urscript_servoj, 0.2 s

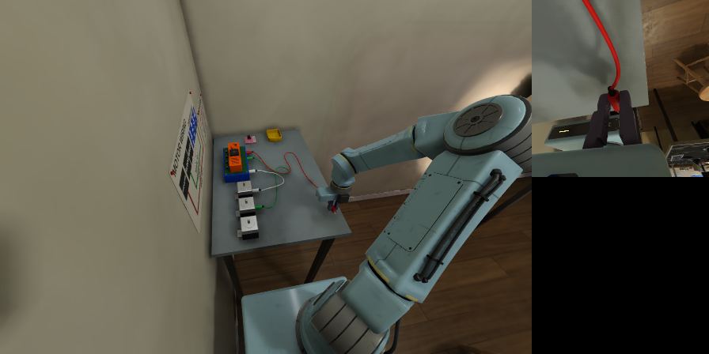R joints 62 40 50 126 -61 53 -169, 405 -159 47, -13 1 -99, -5 -100 -1, 13. Torso joints 519. Base. Camera 18 171 658, 69 -12 -72, -18 -98 0
servoj([1.0772, 0.7014, 0.8811, 2.1932, -1.0629, 0.9253, -2.9425])
rq_move(208)
set_torso([0.519])
set_base([0.000, 0.000, 0.0000])

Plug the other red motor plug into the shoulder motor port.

servoj([1.0600, 0.6623, 0.9007, 2.2004, -0.9780, 0.9313, -2.8080])
rq_move(253)
set_base([0.000, 0.000, 0.0001])
